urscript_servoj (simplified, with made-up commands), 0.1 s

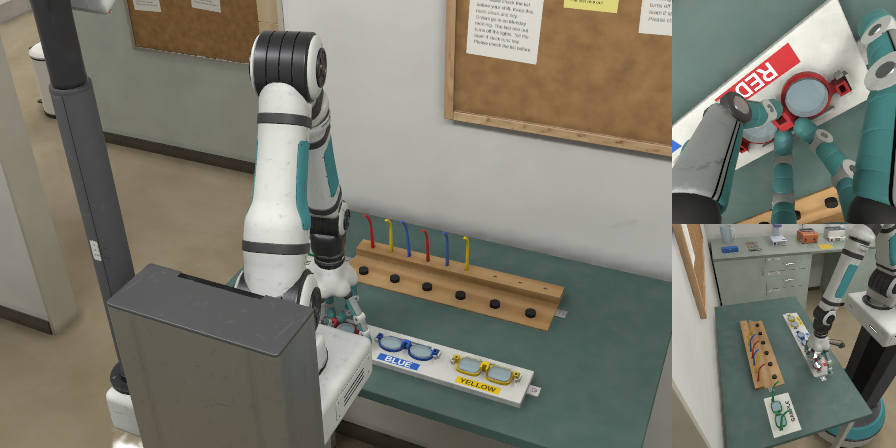R joints -14 23 138 3 17 11, 395 91 36, 2 2 -100, 100 0 2, 18, tips 0 -16 147, 89 -29 145, 10 14 147, -11 14 147, -90 -29 145. Torso joints 731. Base. Camera -775 -559 1146, 74 40 -55, 44 -89 -5
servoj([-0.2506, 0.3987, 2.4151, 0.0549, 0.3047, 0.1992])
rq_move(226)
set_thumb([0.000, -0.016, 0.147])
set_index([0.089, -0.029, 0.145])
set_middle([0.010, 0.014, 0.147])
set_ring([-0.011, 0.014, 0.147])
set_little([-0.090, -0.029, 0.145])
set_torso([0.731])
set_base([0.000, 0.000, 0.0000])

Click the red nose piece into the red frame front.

rq_move(225)
set_thumb([0.000, -0.016, 0.146])
set_middle([0.010, 0.015, 0.147])
set_ring([-0.010, 0.015, 0.147])
